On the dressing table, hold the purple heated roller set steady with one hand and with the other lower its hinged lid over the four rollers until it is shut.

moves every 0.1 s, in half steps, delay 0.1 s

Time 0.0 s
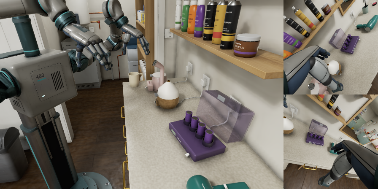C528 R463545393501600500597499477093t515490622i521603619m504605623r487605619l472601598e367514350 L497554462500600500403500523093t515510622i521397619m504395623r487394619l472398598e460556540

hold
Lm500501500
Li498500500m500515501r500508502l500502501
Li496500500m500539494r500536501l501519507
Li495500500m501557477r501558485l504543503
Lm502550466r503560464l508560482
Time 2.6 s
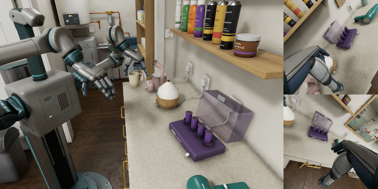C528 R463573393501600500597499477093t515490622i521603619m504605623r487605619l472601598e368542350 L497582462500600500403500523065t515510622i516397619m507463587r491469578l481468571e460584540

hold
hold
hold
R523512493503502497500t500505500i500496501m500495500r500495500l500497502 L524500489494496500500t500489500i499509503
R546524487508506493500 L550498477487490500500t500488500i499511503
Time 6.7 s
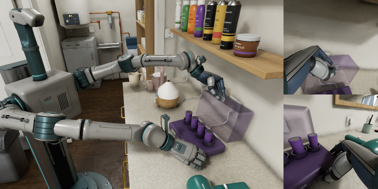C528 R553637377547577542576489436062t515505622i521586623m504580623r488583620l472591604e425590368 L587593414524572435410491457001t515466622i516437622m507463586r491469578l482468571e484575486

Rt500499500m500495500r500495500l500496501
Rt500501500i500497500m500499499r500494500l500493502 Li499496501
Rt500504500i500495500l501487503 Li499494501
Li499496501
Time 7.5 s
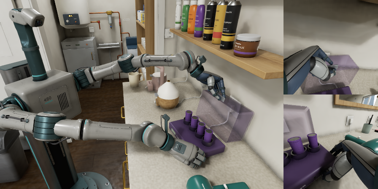C528 R553637377547577542576489436056t515508622i521584623m504575622r488574620l473576607e425590368 L587593414524572435410491457000t515466621i516439622m507463586r491469578l482468571e484575486

Rt501503500 L475494493503506482500t500501501i499496501e496500545
L464494490504508478500t500498500i499494501
L452498485505512476500t500496499i499497500m500501497r500501497l501500498
L445502483509514472500t500493499i500502500m500502496r500501496l502501497
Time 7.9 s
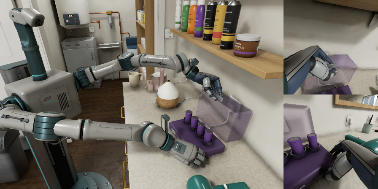C528 R553637377547577543576489436054t515509622i521583623m504574622r488573620l472574608e425590368 L583592413530570435408503461002t515467622i516436622m507463586r491469578l482468571e483575495

R501500502 L442506480510514470500t500495499i500504500m500502496r500501496l502501496
L437510477512514469500m500502496r500501496l501500497
L437518477516514470500t500498499i500503499m500501496r500501496l501500498
L437522477518514470500t500497499i500503499l501500498
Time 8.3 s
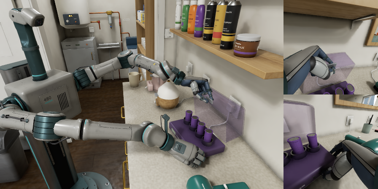C528 R553637377547577543576489436054t515509622i521582623m504574622r488573620l472574608e425590368 L570593408539568437408527472000t515461621i516438622m507465582r492470574l482469566e481575505

L441528478518512470500r500500497
L444534481521508471500t500498500
L446538480523506472500i500501500m500501499
L451542481524506474500
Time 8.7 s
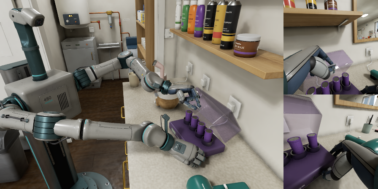C528 R553637378547577542576489436053t515509622i521582623m504574622r488573620l472574608e425590368 L558599404549566444415550485000t515459620i516440621m507466580r492470571l482469564e480577509

L455548482524504476500e508520491
Rt501504499i500493500m500497500r500497500l500497500 L459552483526500476500e511518480
L464554483526498476500
L469554486527498478500
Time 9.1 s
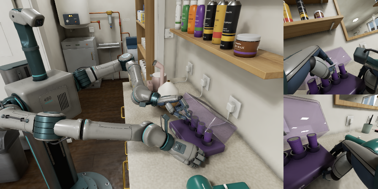C528 R553637378547578542576489436052t515510622i521582623m504573622r488572620l472574608e425590368 L548609400561566455426568499000t515460621i516440622m507466579r492470571l482469564e482581506

L476554488525496480500
L481550491523494481500
L486546494520492482500
L490542495518492484500
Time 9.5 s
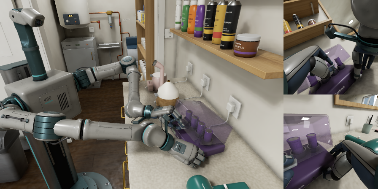C528 R553637377547578542576489436050t515511622i521581623m504572623r488570620l472571608e425590368 L542621398573562470438578511000t515460621i516440622m507466579r492470571l482469564e484583499

L493538496515494487500
L497530497512494490500
L497522497510494493500
L499516498508496493500
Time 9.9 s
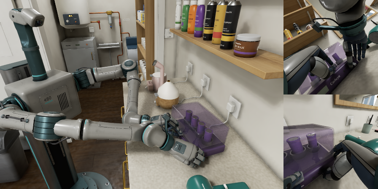C528 R553637377547578542576489436049t515512622i521580623m504572623r488570620l472571608e425590368 L541629398581556482446583518000t515461621i516440622m507466579r492470571l482469564e486587491

L499510498t501496499
hold
L500502500i500501500
Lt501497499
R500500500t502502500i500496500 Li500501500m500500499
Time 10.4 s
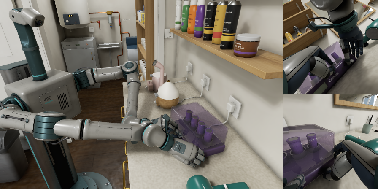C528 R553637377547577542576489436049t515512622i521580623m504572623r488570620l472571608e425590368 L541631398582555484448583519000t515460621i516439622m507466579r492470571l482469564e486588490

R499498498t501501500i500498500m500499500 L498500499t500499500i500501500
R496494495t500499500i500501500m500501500r500501500l500501500 L493500498t500501500i500499500m500500501r500500501l500500501
R493484490t500497500i500503500m500503500r500503500l500503500e491490484 L481498493t500503500i500497500m500500501r500500501l500500501
R489472484t500494500i500505500m500506500r500506500l500506500e487486477 L470494490t500506500i500496500r500500499l501500500
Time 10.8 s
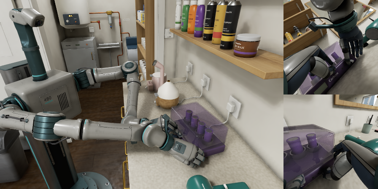C528 R552636377547577542576489436049t515512622i521581623m504572623r488570620l472572608e425590367 L540631397582555484448583519000t516460622i516438622m507466579r492470571l482469564e486588490

R484458475t500485500i500514499m500520501r500520500l500519496 L462474492t500521501i500483501m500499503r500499502l500499502
R481448470t500481500i500521496m500527501r500530500l498527491 L458454498t499532501i499471499r500499503
R478436469m500525500l500522491 L462430507t499528500i499477499m500499503
R478432469 L471420515t500516499i500490499m500499503r499499503l500499502
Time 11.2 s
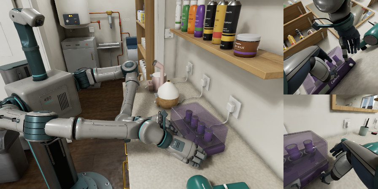C528 R549627372547577542576489436081t515497622i521595622m504591624r488590621l472590604e422585361 L532625396582555484448583519021t515480623i515421623m507465582r492470574l482469566e486587490

R480430468i500502499 L478412519t500505499i500499500m500499504r499499503l500499504
R481432470r500504499 L483414522l500499504
R484444475e482484482 L487432518l500499502e488482531
R488458481r500502500e488492487 L491450513i500499500m500499501l500500501
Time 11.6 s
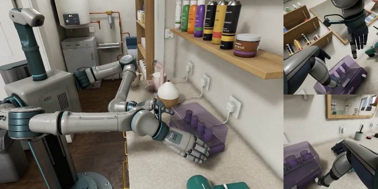C528 R545612366547577542576489436093t515490622i521603619m504605623r488604620l472602598e416577356 L527607400582555484448583519042t515495622i515411622m507464586r491468577l482468569e484580498

R495478491 L498472507
R499492496
Ll501500501
hold
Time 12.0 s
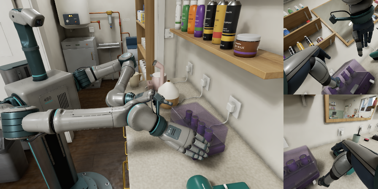C528 R543606363547577542576489436093t515490622i521603619m504605623r488606620l472602598e415576354 L525600402582555484448583519043t515495622i515410622m507464587r491468578l481468570e483578501

hold
hold
hold
hold
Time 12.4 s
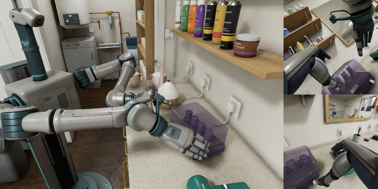C528 R543606363547577542576489436093t515490622i521603619m504605623r488606620l472602598e415576354 L525600402582555484448583519043t515495622i515410622m507463587r491468578l482468570e483578501

hold
hold
hold
hold
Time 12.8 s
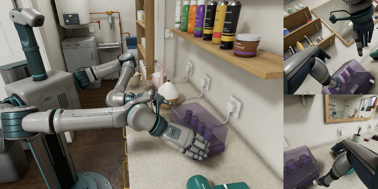C528 R543606363547577542576489436093t515490622i521603619m504605623r488606620l472602598e415576354 L525600402582555484448583519043t515495622i515410622m507463587r491468578l482468570e483578501

done
